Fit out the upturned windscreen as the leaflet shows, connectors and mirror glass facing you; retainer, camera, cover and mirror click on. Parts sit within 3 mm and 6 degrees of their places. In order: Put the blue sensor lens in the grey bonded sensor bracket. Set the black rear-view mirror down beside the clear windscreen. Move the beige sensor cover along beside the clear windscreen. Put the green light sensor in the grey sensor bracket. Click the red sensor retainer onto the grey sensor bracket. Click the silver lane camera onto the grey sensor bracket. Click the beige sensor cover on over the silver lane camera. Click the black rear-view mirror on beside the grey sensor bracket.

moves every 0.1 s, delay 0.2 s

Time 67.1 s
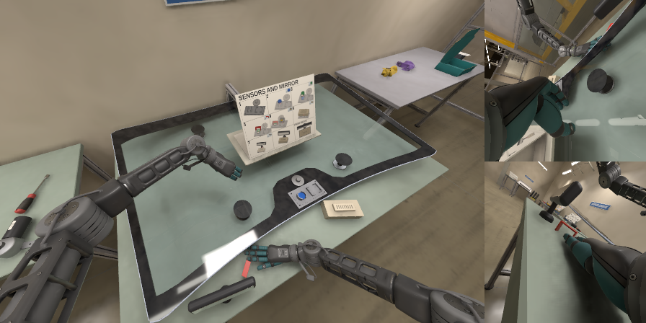C553 R529715271459591502409459505029t556604575i527644597m504652604r483645597e618619230 L488655347524591535418500557039t515480624i522426625m504426625r487425622e406598276

R526486501500500498500
R520477499500500496500
R514469499500500495500
R510465500499500494500
R509467499499500494500
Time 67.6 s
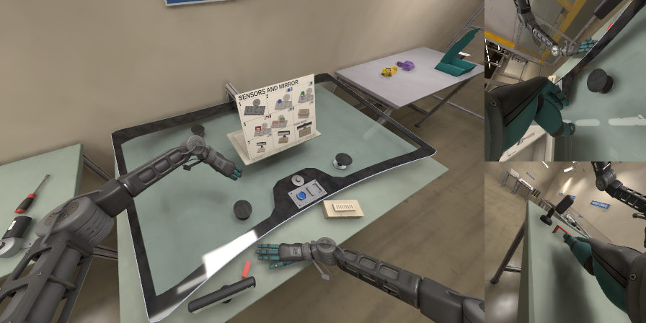C553 R540705272464593503407464505029t556604575i527644597m504652604r483645597e626608227 L488655347524591535418500557039t515480624i522426625m504426625r487425622e406598276

R505479499
R502493499
hold
hold
hold
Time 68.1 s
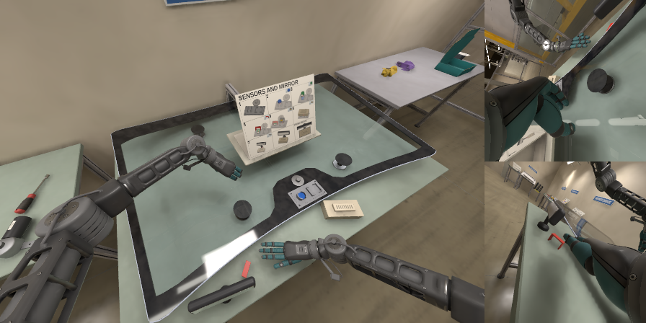C553 R543696271469595502405468505029t556604575i527644597m504652604r483645597e630600227 L488655347524591535418500557039t515480624i522426625m504426625r487425622e406598276

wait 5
Rt509494503i499496505m500502498
Rt522470518i497485515m500495505r500495505
Rt516440536i496472522m500474517r502488512
Rt484417545i496472520m500463520r504474519
Rt446414531i497480511m500466513r504470518
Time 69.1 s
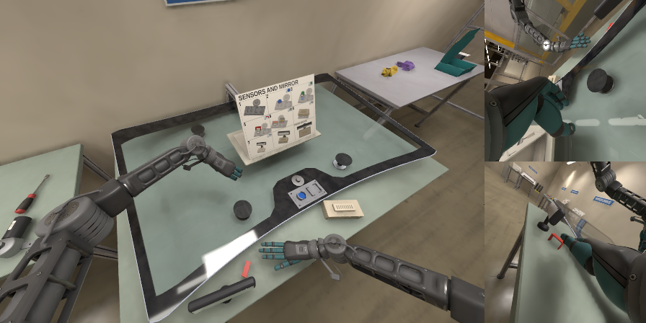C553 R543696271468595502405468505039t571587585i525635607m504649608r483642600e630600227 L488655347524591535418500557039t515480624i522426625m504426625r487425622e406598276

Rt448445515i498488506
Rt468468500m500490501r501487505
Rt482479496
Rt488482494
R507500496502503499500t484489495i500497501m500496500r500496500
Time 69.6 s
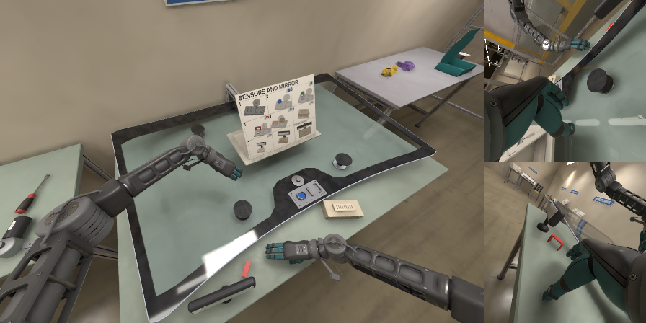C553 R542695271469595501405469505095t526497626i521607624m504608625r487608621e630599227 L488655347524591535418500557039t515480624i522426625m504426625r487425622e406598276

R517495488504510498500t485493496r500497500
R525488481506515498500t493500500 L501500499
R527486480506517497500t503505502
R525486485506517496500t506506503
R524487491506517496500t505505502
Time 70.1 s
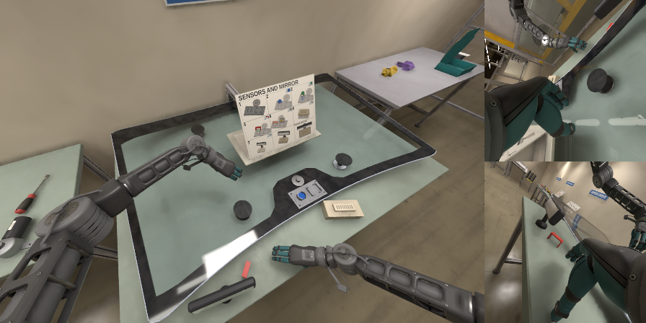C553 R550692266474596512406472518096t509484621i521604625m504603625r487604621e637592213 L488655347524591535418500557039t515480624i522426625m504426625r487425622e406598276

R521491495505514496500
R514495498503508497500
R506497501502504498500
R504498501501504499500
R505498500501504499500
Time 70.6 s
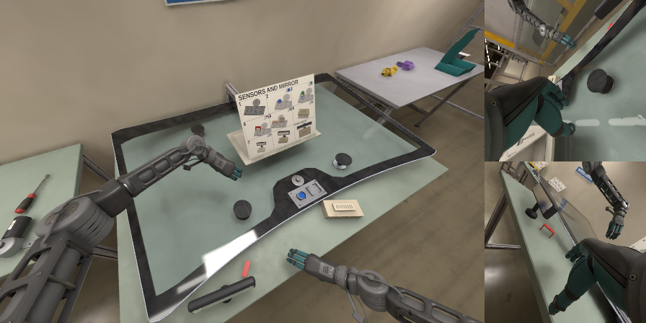C553 R561687263485596525411476538096t515491624i521604625m504603625r487604621e640586200 L488655347524591535418500557039t515480624i522426625m504426625r487425622e406598276

R506498500501504499500
R506498501501503499500
R505498500501503499500
R505498501501504499500
R505499500501504499500
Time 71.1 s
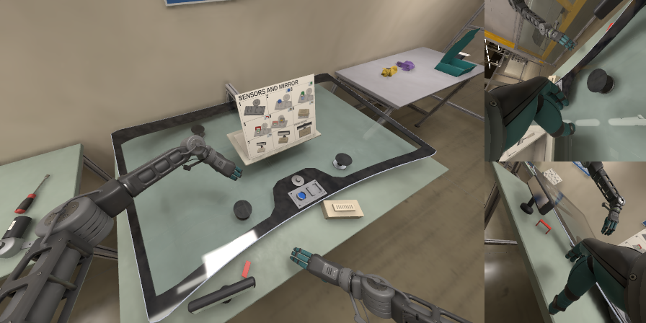C553 R564686263488596527413477543096t515491624i521604625m504603625r487604621e640585197 L488655347524591535418500557039t515480624i522426625m504426625r487425622e406598276

R506499501502504499500
R507498501502504499500
R508498501501505499500
R508498502501505498500e499502487
R507498503501505498500e499503487
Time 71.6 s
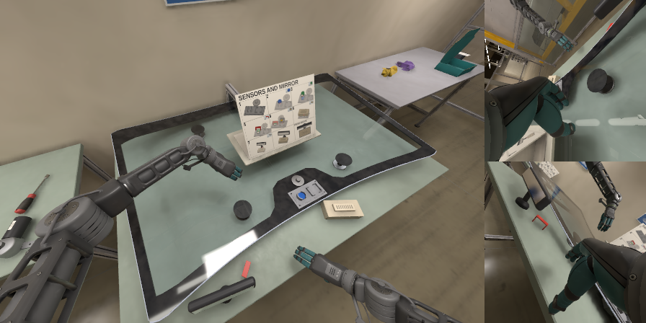C553 R567685264492595530415478548096t515491624i521604625m504603625r487604621e640585192 L488655347524591535418500557039t515480624i522426625m504426625r487425622e406598276

R507498502501505498500e499502488
R508498502502504498500e499501490
R509498503502505498500
R515497506502510496500
R523495511502514494500
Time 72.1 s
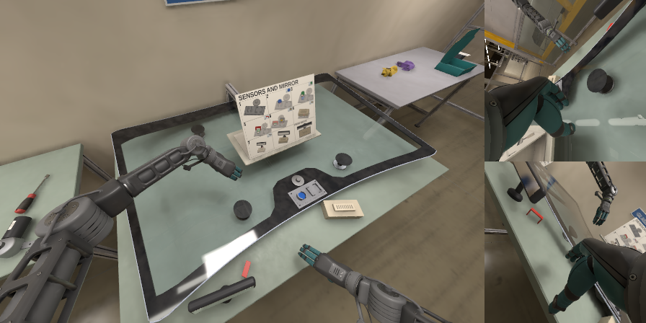C553 R571684265498595532419480555096t515491624i521604625m504603625r487604621e640586186 L488655347524591535418500557039t515480624i522426625m504426625r487425622e406598276

R527495515503516493500
R528495518503517493500
R527496521502517493500
R527497524501517493500
R527497528501517492500
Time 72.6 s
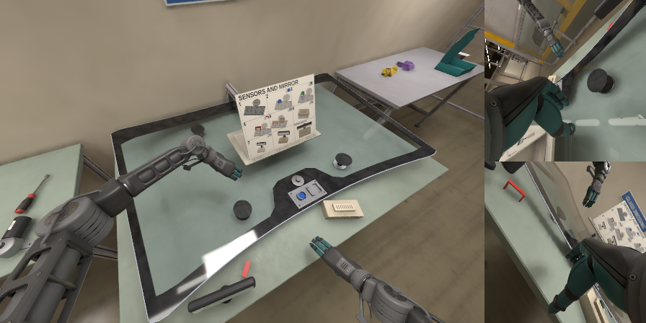C553 R584682272517592534434485574096t515491624i521604625m504603625r487604621e638590179 L488655347524591535418500557039t515480624i522426625m504426625r487425622e406598276

R527498530501517492500
R528499533501517492500
R528500535500517492500
R528501539499517493500
R528502543499516493500
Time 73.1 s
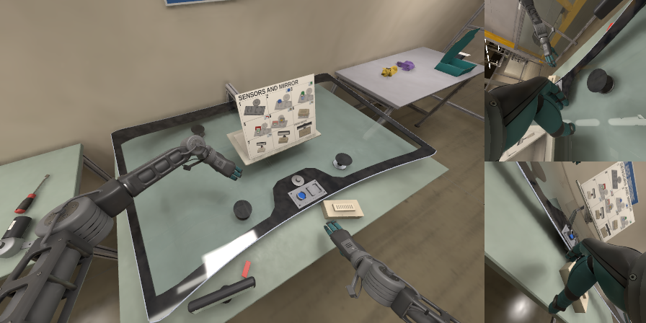C553 R600681288540588526459492591096t515491624i521604625m504603625r487604621e634603184 L488655347524591535418500557039t515480624i522426625m504426625r487425622e406598276

R527503547499515493500
R525503548499515493500
R522503543499513494500
R518503536499510495500
R516503528499508496500
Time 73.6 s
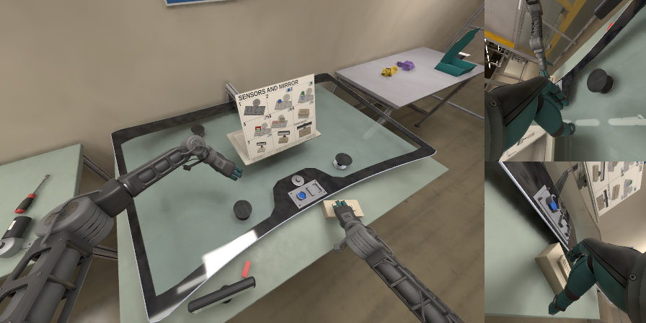C553 R615682310556583510486498599096t515491624i521604625m504603625r487604621e623624201 L488655347524591535418500557039t515480624i522426625m504426625r487425622e406598276

R513502523499507497500
R507501514
hold
hold
hold
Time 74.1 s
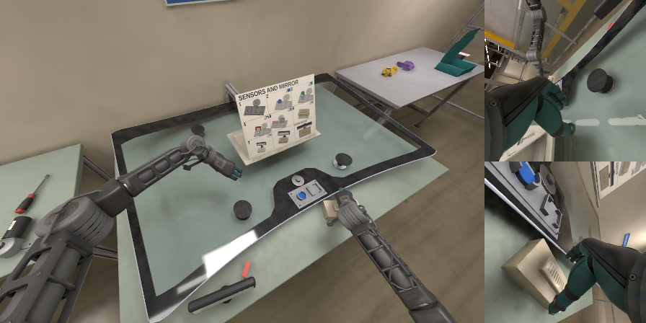C553 R622683322560580501498500600096t515491624i521604625m504603625r487604621e617629211 L488655347524591535418500557039t515480624i522426625m504426625r487425622e406598276

hold
hold
hold
R500509499
R500517499
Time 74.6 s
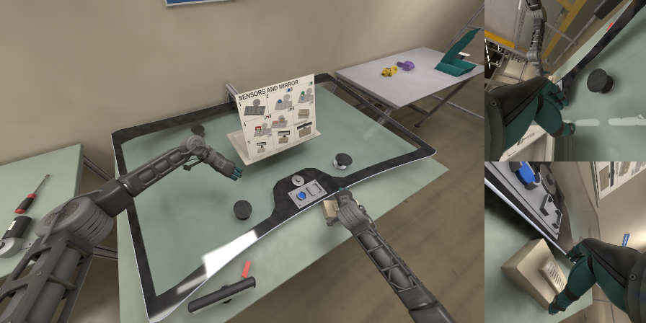C553 R622683322560580502497500600096t515491624i521604625m504603625r487604621e617629211 L488655347524591535418500557039t515480624i522426625m504426625r487425622e406598276

R499522499
R499520499
R500516499
R500511500
R500506500
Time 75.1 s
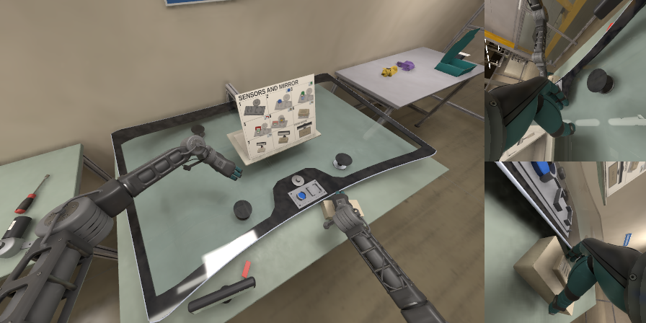C553 R621692321560580502497500600096t515491624i521604625m504603625r487604621e614632211 L488655347524591535418500557039t515480624i522426625m504426625r487425622e406598276

R500502500
hold
Rt500508501i500493501m500494500r500493500
Rt500514501i500486501m500488500r500487500
Rm500488500r500488500
Rt500503500i501500500m500500501r500496500
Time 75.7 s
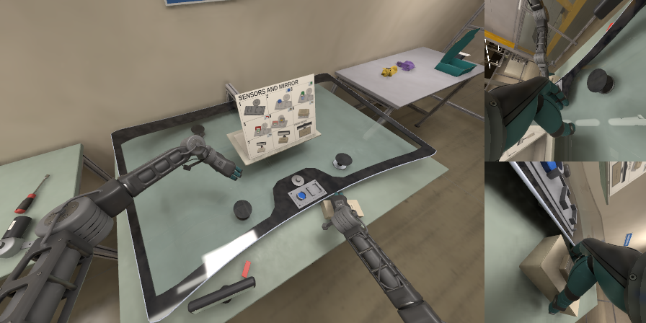C553 R621694321560580502497500600089t515495624i521599626m504600625r487600621e613632211 L488655347524591535418500557039t515480624i522426625m504426625r487425622e406598276

Rt500509501i500499501m500502500
Rt500516501i500494501m500499500
Ri499491501
Rt501516500i499488501m500494500r500498500
Rt501516500
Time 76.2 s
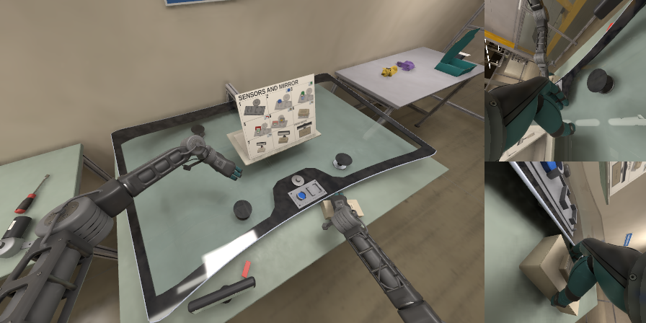C553 R622694321560580502497500600078t515502625i521595626m504596625r487593621e613632211 L488655347524591535418500557039t515480624i522426625m504426625r487425622e406598276

Rm500494500
hold
R500498500
R501487499
R501474498
R502467499
R498467498
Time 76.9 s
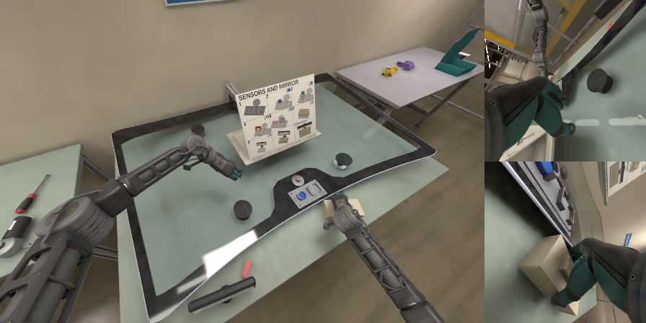C553 R622689321560580502497500600077t515502625i521594626m504595625r487591621e615631210 L488655347524591535418500557039t515480624i522426625m504426625r487425622e406598276

R487471492
R475478484500498500500e507494491
R463488477499497500500e504498488
R457495473499497500500e499503487
R454499472500497500500e495507487
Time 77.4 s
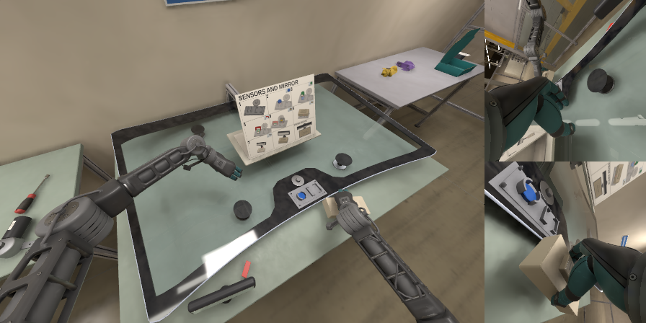C553 R612676315560580503495500600077t515502625i521594626m504595625r487591621e619627206 L488655347524591535418500557039t515480624i522426625m504426625r487425622e406598276

R454500472500497500500e493508488
R454501471500497500500
R454502472500496500500
R454503472500496500500
R455503472499497500500
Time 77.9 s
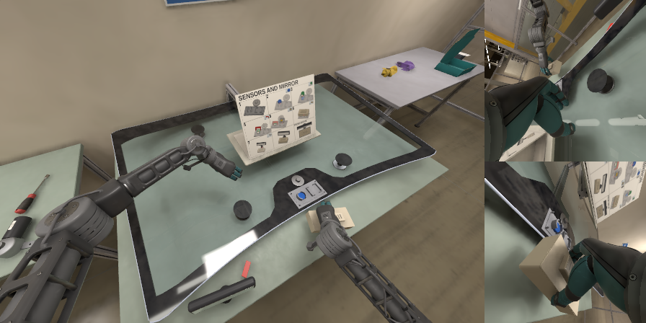C553 R588676300560580507488499599077t515502625i521594626m504595625r487591621e615632199 L488656347524591535418500557039t515480624i522426625m504426625r487425622e406598276

R454504472499497500500
R454505472500497499500
R456506473500497500500e483513494
R459506475500497500500
R465508478500497500500
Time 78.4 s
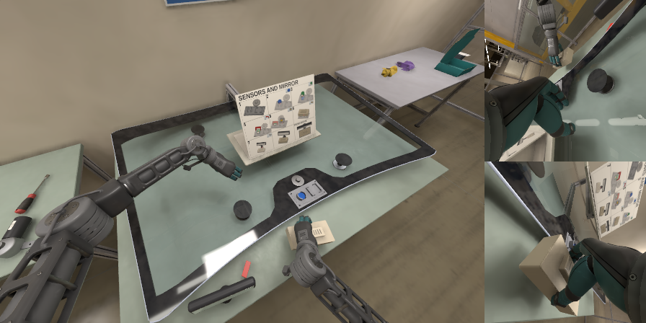C553 R563678285560580511483500598077t515502625i521594626m504595625r487591621e606639195 L488656347524591535418500557039t515480624i522426625m504426625r487425622e406598276

R470512481499497500500
R483518489
R494522497
R500524500
R500524500
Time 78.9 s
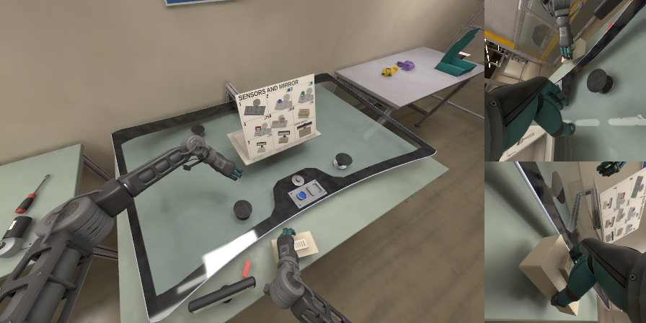C553 R551686277559579513479500598077t515502625i521594626m504595625r487591621e599643192 L488655347524591535418500557039t515480624i522426625m504426625r487425622e406598276

R500519500
R500512500
R500506500
hold
hold
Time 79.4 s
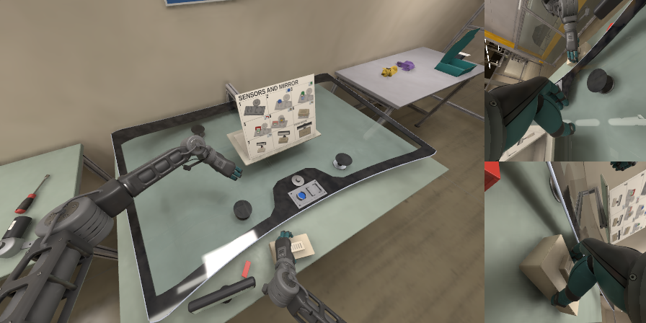C553 R551694277559580513479500598077t515502625i520594626m504594625r487591621e598644191 L488655347524591535418500557039t515480624i522426625m504426625r487425622e406598276

Rt500508500i500495500m500498500
Rt501500500i501500500m501500500
Rt500498500i500502500m500502500r500502500
Rt500496500i500504500m500504500r500505500
Rt500493500i500505500m500506500r500508500
Ri500505500m500504500r500509500
Ri500504500
hold
R500495500
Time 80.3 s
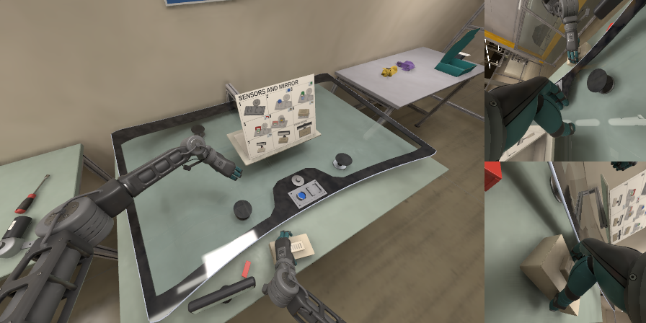C553 R551695277559580513479500598093t515493624i521603625m504601625r487600622e598644191 L488655347524591535418500557039t515480624i522426625m504426625r487425622e406598276

R500485500i501500500
R500476500i501500500
R500471500i500499500e505497504
R501476500
hold
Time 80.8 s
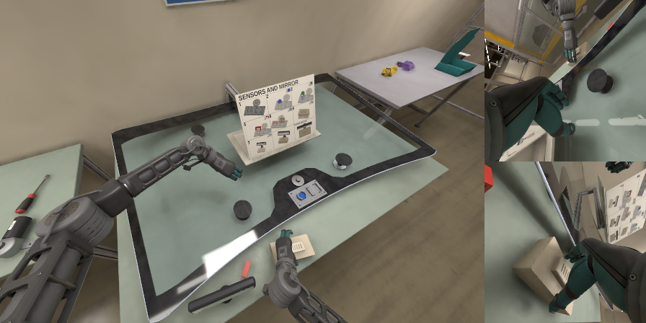C553 R551688277559580513479500598093t515493624i521601626m504601625r487602622e599643192 L488655347524591535418500557039t515480624i522426625m504426625r487425622e406598276

R500498500
hold
hold
Rt505503501i501507498m500501500
Rt533523501i502520492m500509499r500503499
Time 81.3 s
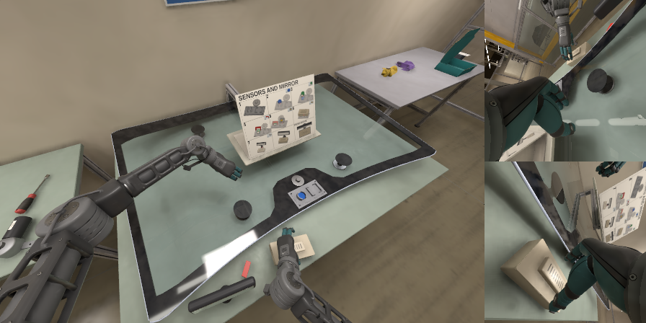C553 R551683277559580513479500598091t515493624i521596627m504601625r487602622e600643192 L488656347524591535418500557039t515480624i522426625m504426625r487425622e406599276

Rt556552488i504536481m500524496r499512497
Rt552576468i505539475m500539486r497528489
Rt515584453i504529477m500536483r496535481
Rt488563461m500523486r496529480
Rt479534479m500511491r498515487
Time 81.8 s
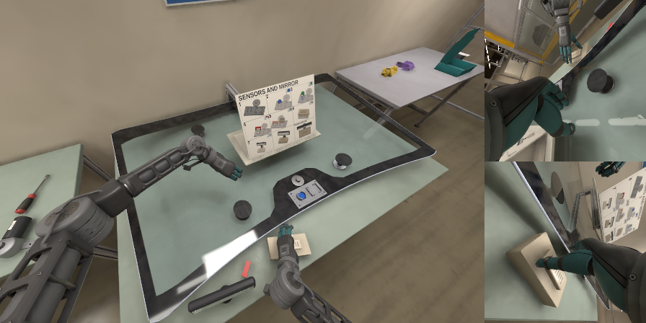C553 R551683277559580512479500598055t579569596i526637604m504639614r484629611e600643192 L488656347524591535418500557039t515480624i522426625m504426625r487425622e406599276

Rt489511493m500507494r499506494
Rt492504499m500505495
R511501504501501503500
R529502511503502508500
R544503517504502511500t500501499
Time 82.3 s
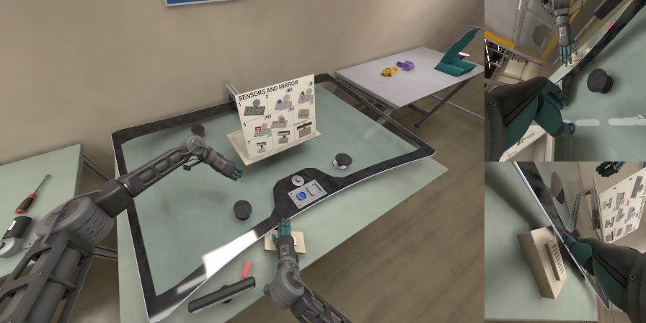C553 R553683278558580513479500598029t556603576i526640601m504653602r482645597e601642192 L488656347524591535418500557039t515480624i522426625m504426625r487425622e406599276

R549504518505502512500i501503496
R548505518505502512500t500501499e537468493
R547506518505503513500e533468495
R548507519505503513500t501500500e527470495
R548508518505503512500e522472495
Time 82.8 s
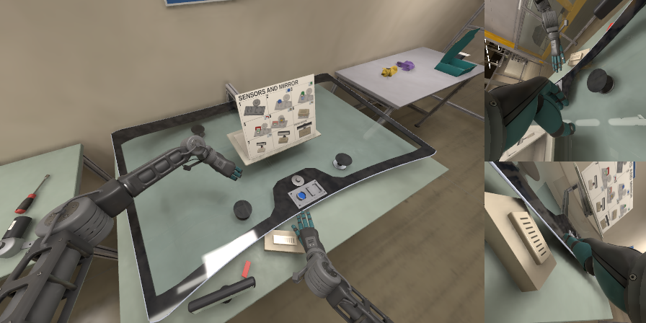C553 R576686288540590517485488598028t556604575i527640601m504653602r482645597e619627188 L488655347524591535418500557039t515480624i522426625m504426625r487425622e406598276

R547509517506503512500e518476496
R547510517506502512500t499500500e513481497
R547511517506502512500t498501500e508487498
R546511518506503512500
R546513517505503511500t500501500
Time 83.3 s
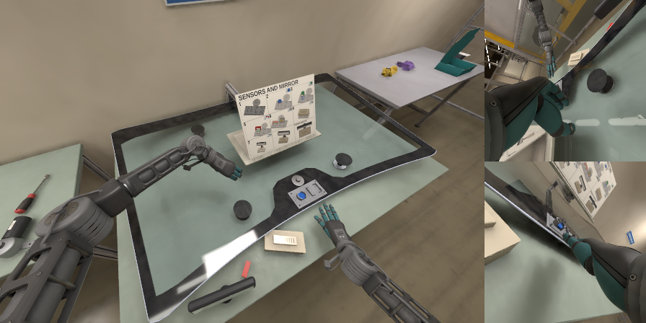C553 R601691297520595525494476597029t557603574i527640601m504653602r482645597e628616186 L488655347524591535418500557039t515480624i522426625m504426625r487425622e406598276

R546513517505502511500t500500499
R542512516506502510500t501500500
R533510513505502508500t499500500
R520507507503501505500
R508503503
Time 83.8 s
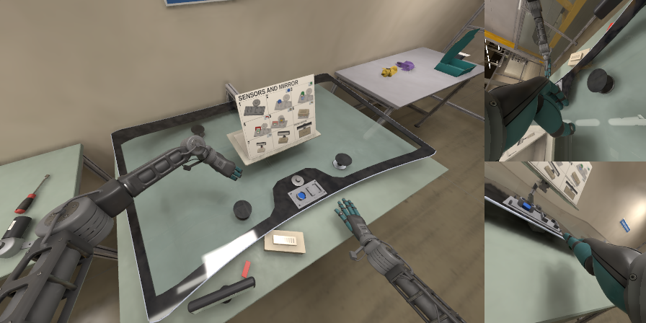C553 R622697306504594533503467594028t557603574i527640601m504653602r482645597e628616189 L488656347524591535418500557039t515480624i522426625m504426625r487425622e406598276

Rt498501500
R499501500500501500500
hold
R500500500500500500500
hold
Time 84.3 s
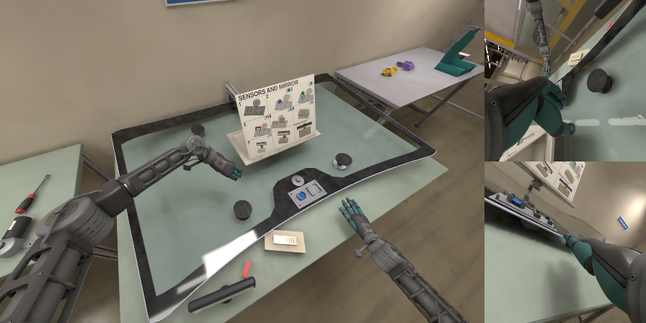C553 R624698307502594534505466594028t555604574i527640601m504653602r482645597e628617190 L488656347524591535418500557039t515480624i522426625m504426625r487425622e406598276

hold
R501513506502500500500
R501526512503500500500
R498530517503500500500
R499524521503500499500
R501514525
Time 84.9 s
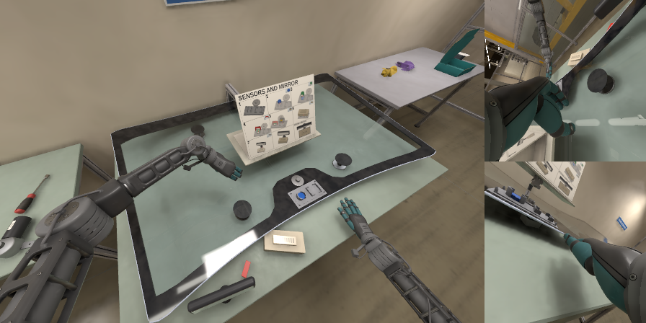C553 R625705310502593537505463593028t555604574i527640601m504653602r482645597e622625194 L488656347524591535418500557039t515480624i522426625m504426625r487425622e406598276

R501505528501500500500
R502499528
R501500525501500500500
R500502522502500500500
R500503521503500500500
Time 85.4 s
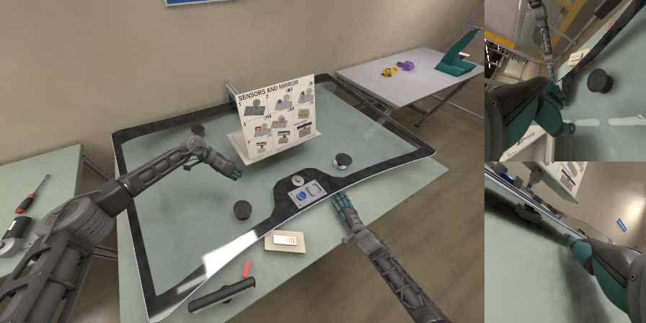C553 R625710324502592539504460592028t555604574i527640601m504653602r482645597e617629208 L488656347524591535418500557039t515480624i522426625m504426625r487425622e406598276

R502503521504500500500
R502503520505500499500
R501503518505501499500
R499502517504501500500
R500501517504500500500m501501499
